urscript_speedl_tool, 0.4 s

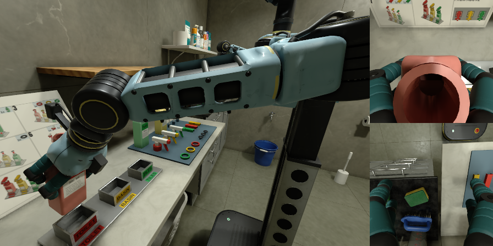R 237 121 1150, 0 100 0, -43 0 -90, 112, tips 19 -66 131, 19 66 131, -19 66 131, -19 -66 131. L -229 221 281, -59 77 26, 41 0 91, 49, tips 19 32 131, 19 -33 131, -19 -33 131, -19 32 131. Base. Camera 376, 1 34 94, 100 -4 0

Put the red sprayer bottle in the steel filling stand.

speedl(in_tool([0.000, 0.000, 0.000, 0.00, 0.00, 0.00]), a=5) # right
rq_move(0) # right
set_thumb([0.000, 0.000, 0.000]) # right
set_index([0.000, 0.000, 0.000]) # right
set_middle([0.000, 0.000, 0.000]) # right
set_ring([0.000, 0.000, 0.000]) # right
speedl(in_tool([-0.021, 0.004, 0.039, 0.01, -0.29, -0.02]), a=5) # left
rq_move(176) # left
set_thumb([0.000, 0.000, 0.000]) # left
set_index([0.000, 0.000, 0.000]) # left
set_middle([0.000, 0.000, 0.000]) # left
set_ring([0.000, 0.000, 0.000]) # left
set_base([0.000, 0.000, 0.000])
